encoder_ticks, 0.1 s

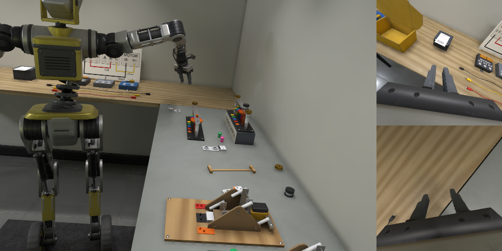R joints 29 113 -58 93 -90 45 48, 306 -671 144, 24 -34 -91, -81 -58 0, 52. L joints 18 47 8 128 -138 90 24, 477 350 253, 78 3 -62, 3 -100 0, 17. Torso joints 410. Base. Camera -1334 -171 535, 88 -29 -37, -28 -96 10
2382,3329,1388,3108,1025,2565,2599,52,2258,2587,2136,3510,474,3072,2322,17,410,0,0,2048

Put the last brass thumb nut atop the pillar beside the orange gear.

2383,3331,1387,3109,1026,2564,2599,52,2256,2587,2138,3512,475,3073,2322,17,410,-44,0,2048
